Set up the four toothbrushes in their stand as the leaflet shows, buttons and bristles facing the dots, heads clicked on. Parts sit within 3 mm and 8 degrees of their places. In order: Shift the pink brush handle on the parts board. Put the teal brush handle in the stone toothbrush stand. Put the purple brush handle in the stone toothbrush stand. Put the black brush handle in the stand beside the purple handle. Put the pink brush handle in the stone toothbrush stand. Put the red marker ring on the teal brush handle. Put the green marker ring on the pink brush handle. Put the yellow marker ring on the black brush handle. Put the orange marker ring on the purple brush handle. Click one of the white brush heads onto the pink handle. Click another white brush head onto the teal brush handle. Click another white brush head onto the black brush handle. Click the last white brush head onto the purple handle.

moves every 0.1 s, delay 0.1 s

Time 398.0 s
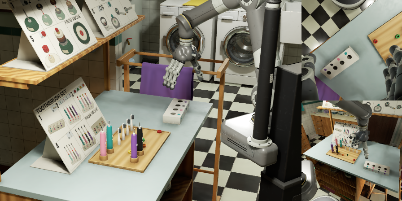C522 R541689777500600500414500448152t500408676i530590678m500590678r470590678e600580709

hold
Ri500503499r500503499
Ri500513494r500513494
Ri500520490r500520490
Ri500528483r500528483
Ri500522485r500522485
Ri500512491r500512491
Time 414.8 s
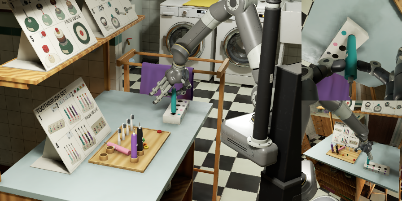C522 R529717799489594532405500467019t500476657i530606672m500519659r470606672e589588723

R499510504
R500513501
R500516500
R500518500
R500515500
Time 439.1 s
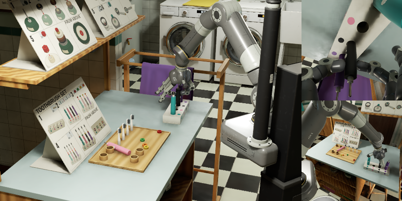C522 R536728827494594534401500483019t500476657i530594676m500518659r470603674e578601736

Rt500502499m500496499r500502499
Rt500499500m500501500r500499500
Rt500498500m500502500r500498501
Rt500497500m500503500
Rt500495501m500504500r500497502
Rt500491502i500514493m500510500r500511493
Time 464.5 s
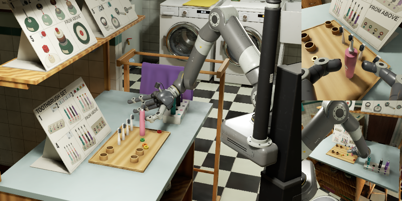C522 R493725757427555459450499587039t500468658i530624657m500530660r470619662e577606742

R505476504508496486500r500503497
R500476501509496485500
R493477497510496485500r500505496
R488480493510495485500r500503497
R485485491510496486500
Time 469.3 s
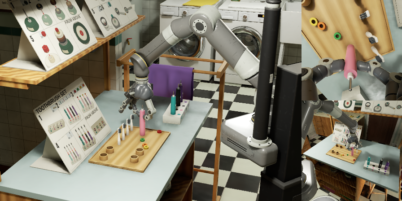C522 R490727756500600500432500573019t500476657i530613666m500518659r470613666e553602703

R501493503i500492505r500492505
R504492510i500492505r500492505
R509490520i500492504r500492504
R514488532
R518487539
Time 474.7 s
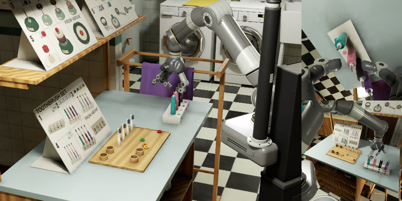C522 R529711808499600503433498574039t500468658i530622660m500530660r470618663e568600726

R491498463504509499500
R490515458505511499500r500507494
R488524458505512499500
R487525462505512499500r500504497
R486525465505511499500r500502498
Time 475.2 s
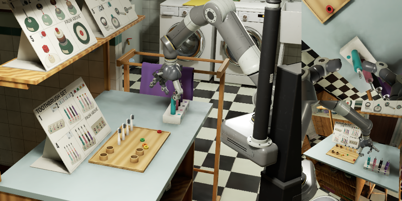C522 R522719785502599513452490587039t500468658i530624657m500530660r470623658e565594709

R484525468505510499500r500501499
R481529467504510499500
R480533466504509499500
R481535467503507499500
R483532470503506499500
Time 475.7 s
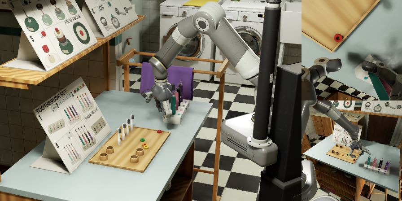C522 R513735768507598519467485593039t500468658i530625657m500530660r470624657e553601697

R488524477502504499500
R492515485501502500500
R496507493
hold
R500499500500500500500
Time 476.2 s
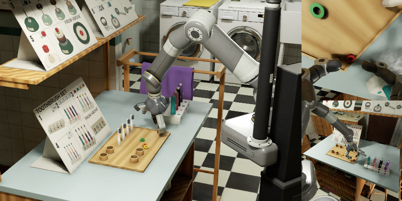C522 R509742761508598520471483594039t500468658i530625657m500530660r470624657e547605692

hold
R501501501t500504500m500496500
R503507503t500502500i500499501m500498500
R505514505t500505499i500495504m500494498r500497503
R504516504t500500499i500501500m500499500r500500499
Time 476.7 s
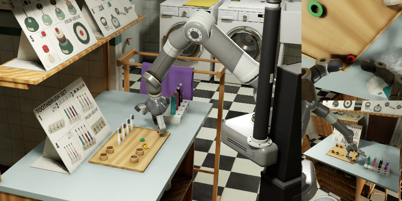C522 R510745762509597520471483594034t500470658i530623658m500527659r470624658e546607694

R502514502t500503499i500497502m500494499r500498502
R501508501t500501501i500503498m500500502r500502498
Rt500502500i500501500m500497500r500500501
Rt500500501i500502498m500502501r500501499
hold
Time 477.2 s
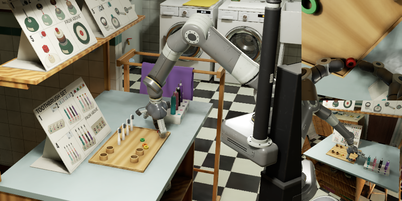C522 R511749763509598520471483594028t500473657i530624658m500524659r470623659e544609695

Rt500503501m500496500r500502498
Rt500504501
Rt500504501m500495500
Rt500504501m500496501
Rm500496501
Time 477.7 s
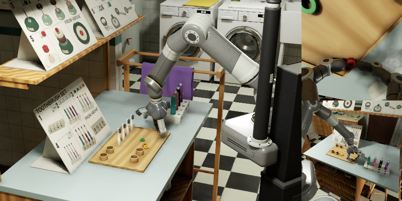C522 R511749763509598520471483594020t500477657i530624657m500520660r470625657e544609696

Rt500503500m500495500
Rt500503500m500495499
Rt500499500m500499499
Rt500501499i500498502m500497498r500498502
R500501500t500502499i500495505m500495498r500493506
Rt500502499i500493506
R500499500t500503499i500492506r500492506
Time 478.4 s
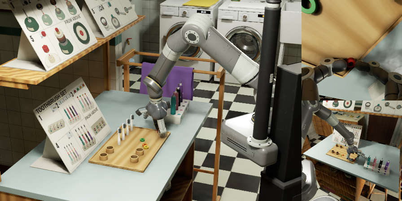C522 R511749763509598520471483594015t500478657i530622659m500516660r470621660e544609695

R500498500i500492506r500492506
R500496500i500492506r500492506
R501494501i500492505r500492505
R501489502i500492505r500492505
R502483504i500492505r500493504
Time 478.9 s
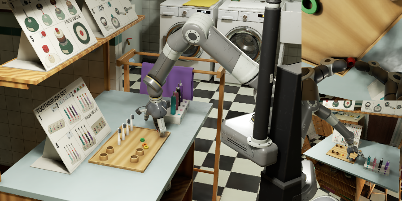C522 R511747763509598520471483594015t500478658i530609669m500516660r470609669e546607695

R504473511i500492504r500493504
R506466519500499500500e515486502
R508463526e516486505
R510463529500498500500e517486509
R513464531
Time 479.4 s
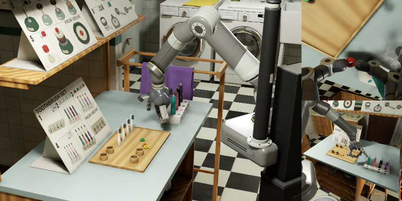C522 R514730773508598521470482594014t500478658i530600673m500516660r470601673e554599697

R515466531500498499500
R516469533500498499500
R518473534500498500500
R520477534500497500500
R520482532
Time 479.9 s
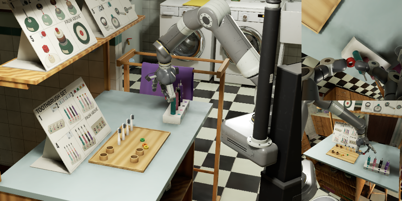C522 R524712792507598521465483592014t500478658i530600673m500516660r470601673e563594705

R515488525500499500500
R509494516500499500500
R505498507
hold
R500500500
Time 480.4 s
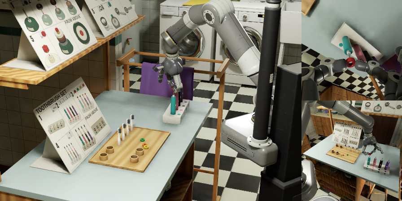C522 R529708800506598521463483592014t500478658i530600673m500516660r470601673e565594709

hold
hold
R499505500
R498510500
R499514500
R500515500
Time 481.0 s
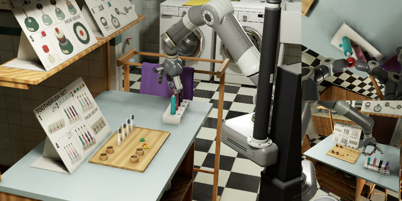C522 R529711800507598521464483592014t500478658i530600673m500516660r470601673e563596710

R500512500
R500509500
R500507500
R500506499
R500504500
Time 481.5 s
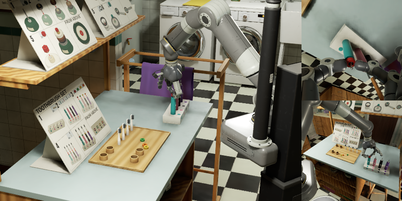C522 R528717800507598521464483592014t500478658i530600673m500516660r470601673e562597711

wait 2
Rm500496499r500499500
Rt500501500m500499500
Rt500499500m500501500r500501500
Rt500497500m500502500r500501500
Rt500496500m500504500
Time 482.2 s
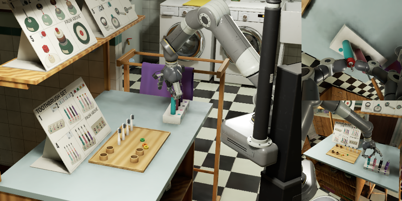C522 R528718800507598521464483592015t500478658i530600673m500516660r470601673e562597711

Rt500495500m500505500
Rt500495500i500512493m500509500r500511493
Ri500518489r500516490
Ri500518488r500516489
Ri500513490r500513490
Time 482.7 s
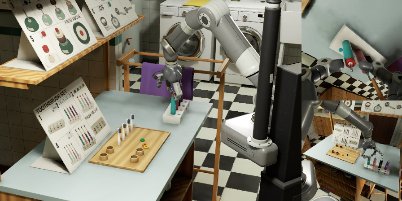C522 R528718800507598521464483592030t500472657i530615664m500526660r470615665e562597711

Ri500508494r500508493
Rr500506495
R499499499i500503498
R495498495500501500500
R489497490500504501500i500501499
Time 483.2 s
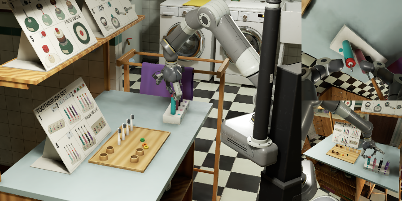C522 R528717799507598521464483592032t500471658i530624657m500526660r470624657e561597711

R482500482500508501500
R477503474501512501500
R475508468501515502500
R475512465500517503500e483508476
R477515466500517503500
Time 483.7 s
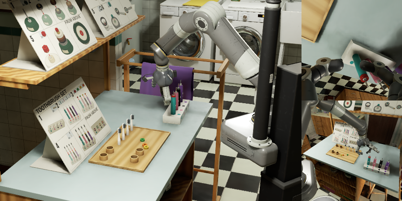C522 R515720785508598520488481598032t500471658i530625657m500526660r470624657e555600701

R477517465501517502500
R478517465501517502500
R479517465501517503500
R480518465502517503500
R480519464502518502500
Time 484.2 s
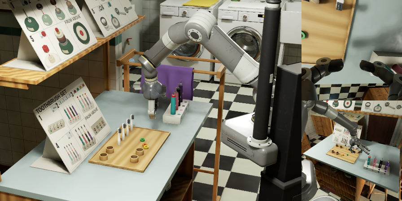C522 R503730765510598519522479595032t500471658i530625657m500526660r470624657e546606687

R480520462501517502500
R480520462502516502500
R483518465502515502500
R485515468501513502500
R490511477501509501500
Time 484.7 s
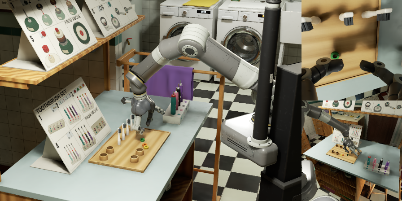C522 R493740745512597519551477583032t500471658i530625657m500526660r470624657e539616673

R495507487500505501500
R498503494
R499501498500500500500
R500500500
hold
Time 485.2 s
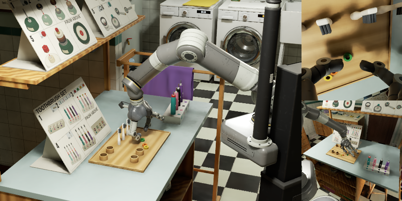C522 R491742742513597519555477580032t500471658i530625657m500526660r470624657e538618670

hold
hold
R499507499
R499515499
R500516499
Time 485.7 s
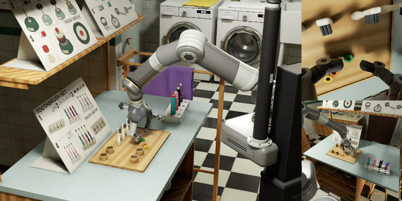C522 R491745741513597519555477580032t500471658i530625657m500526660r470624657e536619670

R500513499
R501508500
hold
Rt500500501
hold
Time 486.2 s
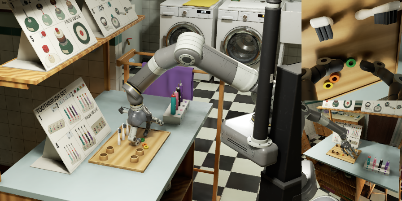C522 R491748741512598518555478581031t500472657i530625657m500526660r470624657e535621671

Rt500504501m500495500
Rt500505501
Rt500505500m500495500
R501502501t500504500m500495500
Rt500503500m500495500
Rt500503500m500495500
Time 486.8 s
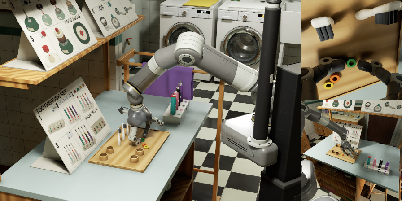C522 R491748741512598518555478581021t500476658i530625657m500520660r470624657e536621671

Rt500504500m500495500
Rt500504500m500495500
Rt500505500m500495500
Rt500501499i500499501m500497498
Rt500502498i500494505m500494496r500494505
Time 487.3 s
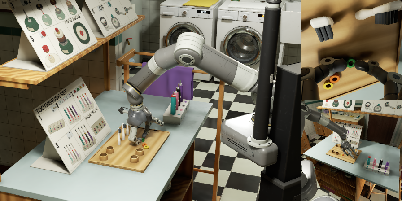C522 R491749741512597519555478581014t500479659i530625657m500516662r470624657e535621671

Ri500493506r500493506
Ri500492506r500492506
R500500500i500492506r500492506
R500498500i500492506r500492506
R500496500i500492505r500492505
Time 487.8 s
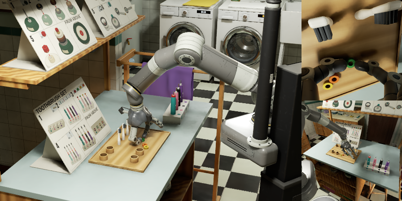C522 R491749741513597519555478581014t500478658i530615665m500515661r470614665e535621671

R500494501i500492505r500492505
R502491504500499500500i500492505r500492505
R504488508500497500500i500493504r500492504
R507483516500493500500
R510478524500490500500i500496502
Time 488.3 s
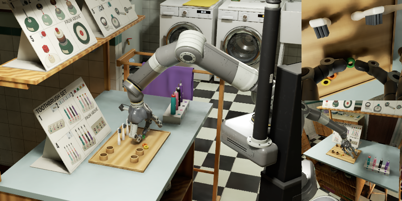C522 R492744744512597519552477582014t500478658i530603672m500515661r470602673e538617673

R514474530500487500500
R517471533500485500500
R519470534500484499500
R519470534500484499500
R520470533500484500500
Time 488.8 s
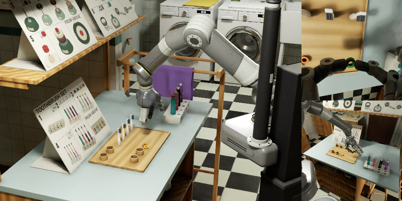C522 R501728761506597522527477594014t500478658i530600674m500515661r470600673e548603684

R522470533500484500500e523479520
R522471534500484500500e523482520
R521473534500484499500e524484521
R522475535500484499500e523486522
R523478535500484500500e522488522
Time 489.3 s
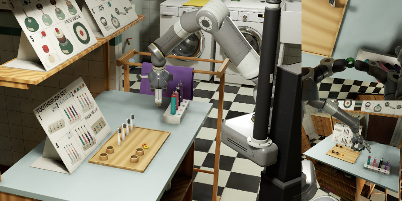C522 R512713780499597523496477597013t500478658i530600674m500514660r470600673e562593696

R523483537500483500500e519492524
R523488539500483500500e516496526
R523494540500484500500e514499529
R523499540500484500500e512503530
R521503537500486501500e508505528
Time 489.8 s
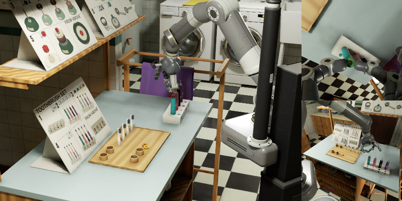C522 R525706801492597521465477591013t500478658i530600674m500514660r470600673e571591711

R517505530500489501500
R512505521500492500500
R507504513500496500500
R503502506
R501501502501499500500
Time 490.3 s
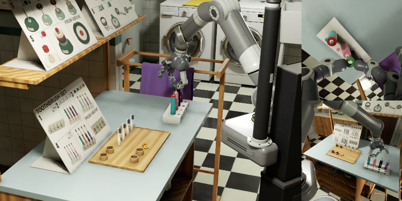C522 R532708814489598519451478584013t500478658i530600674m500514660r470600673e573594720

hold
hold
R501504498
R501509497
R500513498
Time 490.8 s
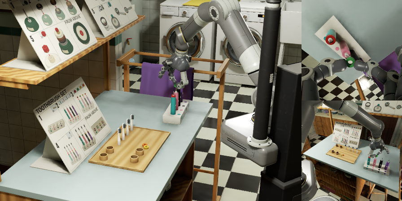C522 R533709814489597520450477584013t500478658i530600674m500514660r470600673e573594720

R500515500
R500513500
R500509500
R501507499
R501506500
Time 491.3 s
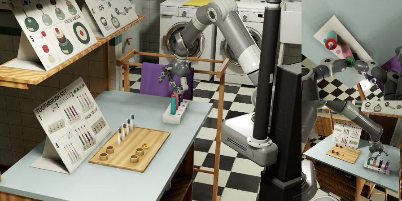C522 R533716813489597520450477584013t500478658i530600674m500514660r470600673e571596722

R500504500
hold
hold
hold
hold
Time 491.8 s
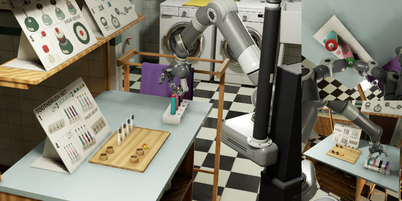C522 R533717813489597520450477584013t500478657i530600674m500515660r470600673e571596722

hold
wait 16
Rt500503499m500495498
Rt500501500m500498499
Rt500499500m500501500
Rt500498500m500502500
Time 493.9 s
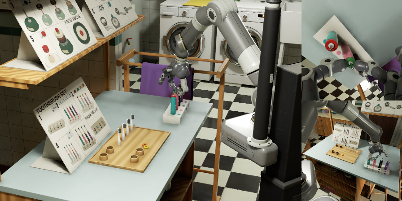C522 R533717813489597520450477584013t500478658i530600674m500515660r470600673e571596722

Rt500496500m500503500
Rt500495500i500503498m500507500r500503498
Rt500494500i500513492m500510500r500512493
Rt500496500i500516490r500518489
Rt500498500i500514491r500514491
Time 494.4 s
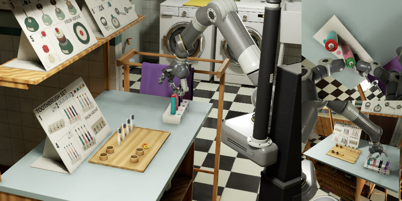C522 R533717813489597520450477584027t500473658i530607669m500523660r470607669e571596723

Ri500511492r500510493
Ri500509493r500508494
R501494499500499500500
R501486496500498500500i500504497r500504496
R498483486499494500500r500502498
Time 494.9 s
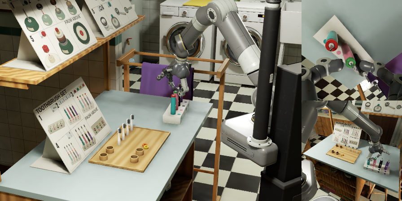C522 R533715813489597520450477583031t500471657i530623658m500526660r470623658e572595721

R493483473499489500500
R489488462499486500500
R487494455499483499500
R486500453499482499500
R485503452499482499500
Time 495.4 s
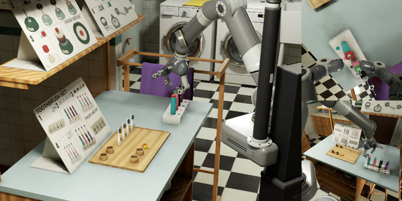C522 R527709794484598515430478568031t500471658i530625657m500526660r470625657e580587711

R484505451499482499500
R483507451499482500500
R483509451499482500500
R484509452499482499500
R484510453499482499500
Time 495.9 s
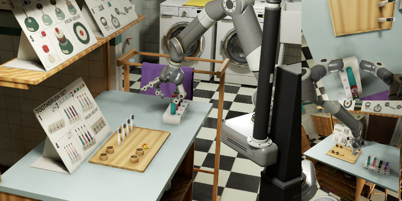C522 R518713767481598509411479540031t500471658i530625657m500526660r470625657e583583704

R483512454499482499500
R483514455499482499500
R483516456499482500500e490503493
R483518459499482500500e487505495
R482521461500482499500e484507500
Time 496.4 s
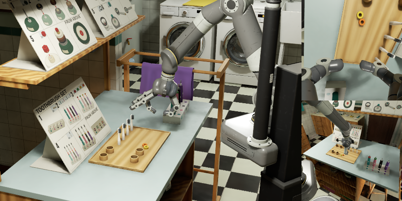C522 R508721742481598501402481507031t500471658i530625657m500526660r470625657e579584700

R482524465500482499500e481510503
R482528468500482500500e477513505
R483530473499484500500
R484530480499486500500
R488525488500489500500
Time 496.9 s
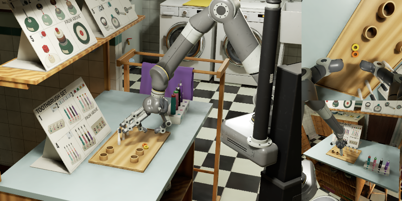C522 R498736724484599495405483474031t500472658i530625657m500526660r470625657e566592703

R493517494500493501500
R497508498500497501500
R500503500
hold
hold
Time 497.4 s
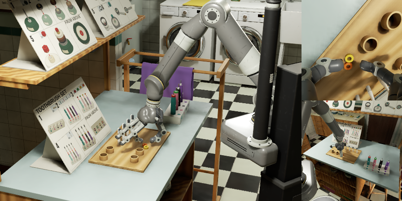C522 R496742721484599494408483465031t500472658i530625657m500526660r470625657e562595705

R500507502
R499514503
R498516502
R499513501
R500507500
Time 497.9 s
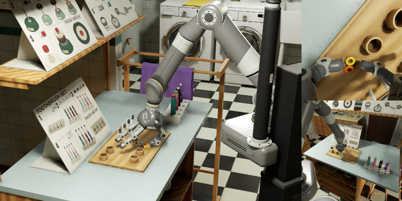C522 R495748722484599494408483466031t500472658i530625657m500526660r470625657e558599708

hold
Rt500500501
hold
Rt500503501m500496500
Rt500504501m500495500
Rm500495500
Rt500503501m500495500
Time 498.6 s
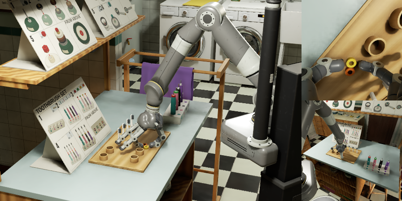C522 R495749722484599494408483466025t500475657i530625657m500523660r470625657e558599708

Rt500503500m500495500
Rt500503500m500495500
Rt500503500m500495500
R500501500t500503500m500495500
Rt500499500m500498499r500499501
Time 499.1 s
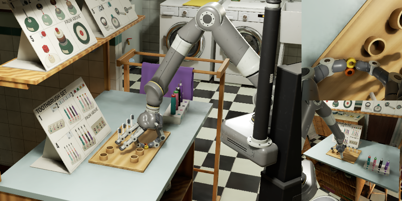C522 R495749722484598494408483466015t500478658i530625657m500517661r470625657e558599708

Rt500501499i500497503m500495497r500495504
Ri500493506r500493506
R501500500t500503499i500491508m500495498r500492506
R501498500i500492506r500492506
R500496500i500493505r500492506
R500494501i500496503r500492505
